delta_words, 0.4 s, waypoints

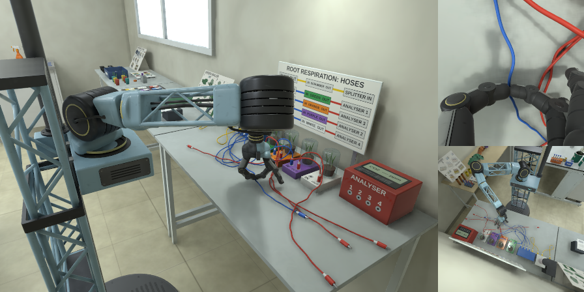R 158 629 1000, 5 100 0, 100 -5 3, 0, tips 0 -13 159, 30 100 174, 0 6 162, -30 101 174. Base. Camera 659, 0 43 90, 100 0 0

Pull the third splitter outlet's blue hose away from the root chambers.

R left 50 away 10 cw 1t500510494i500495502m500484490r500498501 B500500499
